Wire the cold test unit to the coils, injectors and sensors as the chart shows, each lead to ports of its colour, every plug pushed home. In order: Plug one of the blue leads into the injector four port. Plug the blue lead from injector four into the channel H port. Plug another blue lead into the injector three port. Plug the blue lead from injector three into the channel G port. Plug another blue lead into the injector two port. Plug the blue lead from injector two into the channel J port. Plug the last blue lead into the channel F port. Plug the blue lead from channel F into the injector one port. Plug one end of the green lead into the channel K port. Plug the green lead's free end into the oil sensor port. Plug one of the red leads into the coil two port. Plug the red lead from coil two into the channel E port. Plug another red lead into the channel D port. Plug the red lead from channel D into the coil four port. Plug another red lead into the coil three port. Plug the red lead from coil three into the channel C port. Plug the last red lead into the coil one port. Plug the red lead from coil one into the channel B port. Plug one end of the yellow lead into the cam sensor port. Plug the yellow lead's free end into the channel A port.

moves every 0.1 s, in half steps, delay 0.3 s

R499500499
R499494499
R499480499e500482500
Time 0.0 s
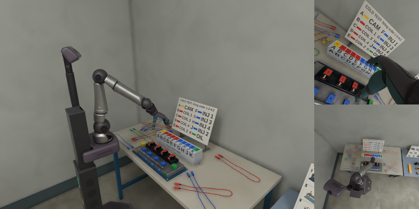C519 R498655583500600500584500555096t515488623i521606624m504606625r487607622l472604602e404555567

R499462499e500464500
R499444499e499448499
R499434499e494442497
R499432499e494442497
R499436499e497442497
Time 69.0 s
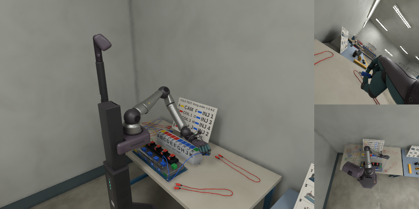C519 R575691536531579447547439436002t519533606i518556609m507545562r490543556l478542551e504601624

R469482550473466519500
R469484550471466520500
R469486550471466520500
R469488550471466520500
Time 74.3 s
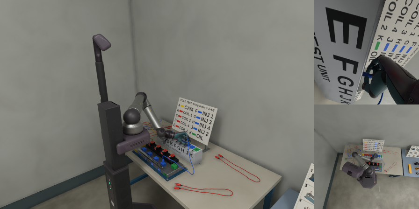C519 R554697584569541440568491573001t516534606i519556608m507545562r490543556l478542551e461617645

hold
R501502496495500506500t502508496i502489494
R501498499491500508500t501500500i500499500
R501496499t500498501i500502500
Rt500496501i500503500
R501498499497500503500t499491500i499511499m500499503r500499502l500499501
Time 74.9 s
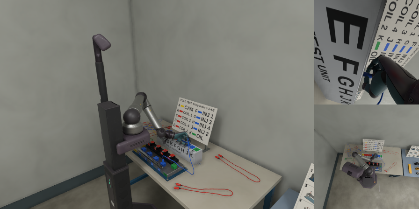C519 R554697584568541440568492573002t516534606i518557608m507545562r490543556l478542551e461616645

R500498500499500501500t500490500i498512499m500498507r500497503l500500503
R496496502t501495500i499507500m500498507r500498506l500499503
R490494505t502500500i500501500m500499507r500499504l501498506
R481486512t501502500m500500505r500500503
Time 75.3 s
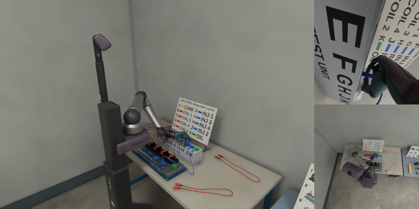C519 R555696584567541439569496573013t515527606i518565608m507545564r490542557l478541552e460615645

R474476520i500499500r500500502l501499504
R469460526t500501500m500501502r500500502
R469448526t499494500i499507500r500500502
R473440521501500499500t498487507i498517510r500500502l500500501
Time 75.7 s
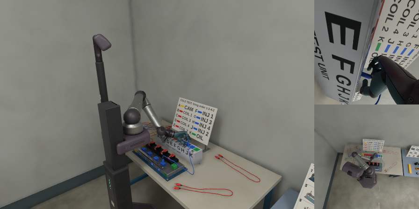C519 R553695586567541439569497573016t517525606i517568607m507543573r490540562l479539558e456612645

R480440517500500497500t498484514i498518515r500500502
R486448509t498486513
R491458508498498496500t499492507i500504504
R495464503t498498502
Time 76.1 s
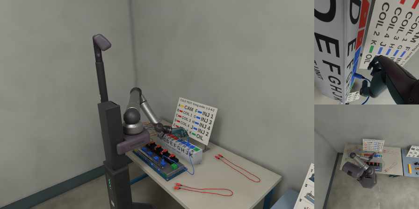C519 R549688590567541439568496573026t516519608i516576611m507544574r490540565l479539559e450605644

R497470503500498497500t499501500
R500474503501498496500t501499500
R502478504
R503482503t500499500
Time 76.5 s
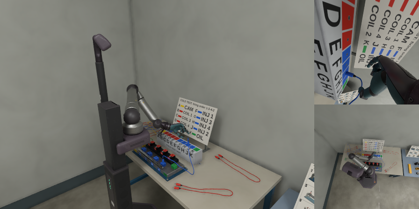C519 R547681592569540439568496573045t514506621i515588622m507544574r490540566l479539560e444599642

R504486504501498499500
R507488501503498500500
R508490500
R507490498
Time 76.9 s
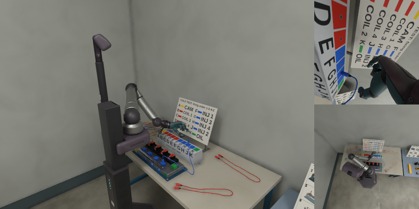C519 R547677593570539440567494574046t514506621i515588622m507544574r490540566l479539560e442595640

R507492495501498501500
R505492494503498503500
R504492493503500503500
R504490493
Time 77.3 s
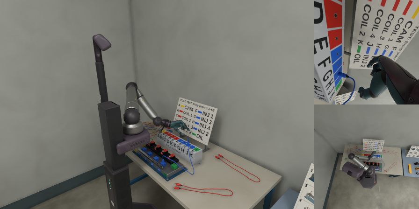C519 R548675593570539441567493574045t514506621i515588622m507544574r490540566l479539560e444593640

R502490491
R501488490501500501500
R501488490502502504500
R498488490
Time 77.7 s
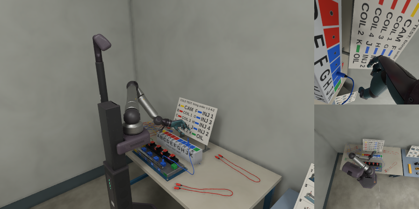C519 R549674593570541441566493574045t514506621i515588622m507544574r490540566l479539560e445591639

R498488490
R497490492499502501500
R495492493
R494494495497502500500
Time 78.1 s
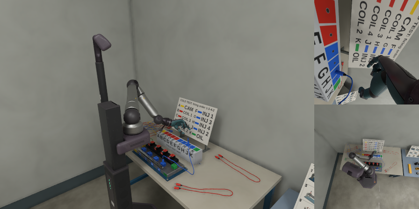C519 R549672591569542441567494574045t514506621i515588622m507544574r490540566l479539560e446587637

R494494495497502500500
R496496496497502500500
R496496496
hold
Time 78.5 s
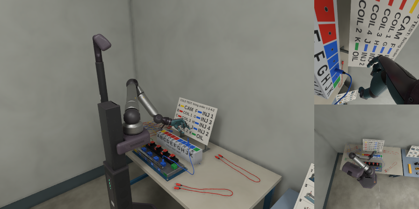C519 R548671591568542440568495573045t514506621i515588622m507544574r490540566l479539560e444586637

hold
hold
hold
B499503500
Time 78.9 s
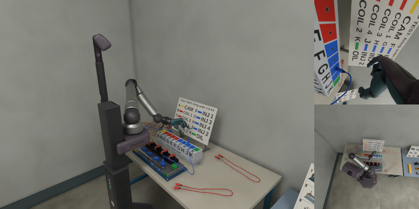C519 R548671591568541439568496573045t514506621i515588622m507544574r490540566l479539560e443586637

B497512500
B495524501
B493536501
B491547501
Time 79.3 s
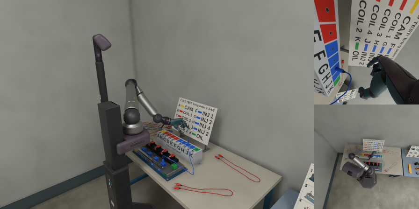C519 R547671591567542439568496573045t514506621i515588622m507544574r490540566l479539560e442586638

B489554501
B488557501
B488558501
B489556502
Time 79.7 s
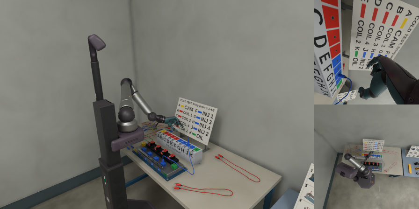C519 R532671605568542439568496573045t514506621i515588622m507544574r490540566l479539560e427586651

B490551502
B491543501
B493533500
B496521500
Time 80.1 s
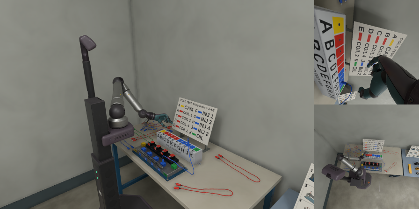C519 R513671623568541439568496573045t514506621i515588622m507544574r490540566l479539560e408586668

hold
hold
R501500496
hold
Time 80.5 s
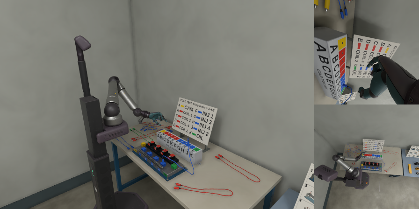C519 R505671629568541439568496573045t514506621i515588622m507544574r490540566l479539560e401586674

hold
hold
hold
hold
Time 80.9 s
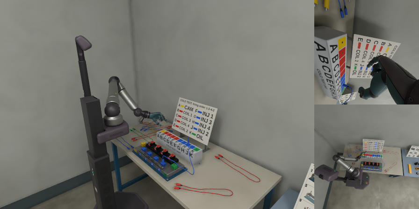C519 R505671629568541439568496573045t514506621i515588622m507544574r490540566l479539560e401586674

R499500499499496504500
R496502499498490509500
R492506500497482516500
R487510502494472524500
R485514505492462533500
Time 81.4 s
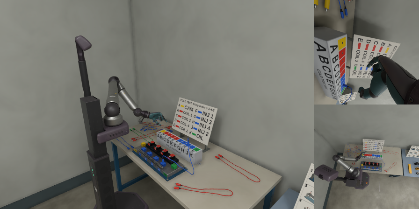C519 R505671629568542440567497574045t514506621i515588622m507544574r490540566l479539560e401585673

R482516505488454540500
R481518507487450542500
R478518507485448543500
R476520508484446542500
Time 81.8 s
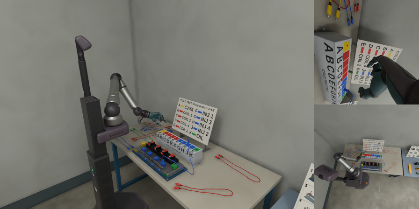C519 R504673630571549449554509583045t514506621i515588622m507544574r490540566l479539560e412573666

R475518507482446541500
R473518506481446539500
R472518504481446537500
R470520503479446535500
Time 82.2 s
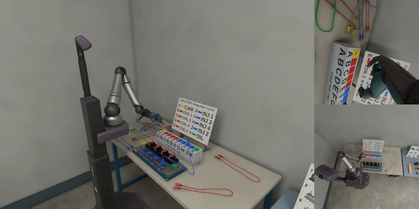C519 R500677633570562464525526593045t514506621i515588622m507544574r490540566l479539560e424559652

R468520503481446534500
R465522503479448532500e530486457
R460522502481450531500e523494477
R455524503479452530500
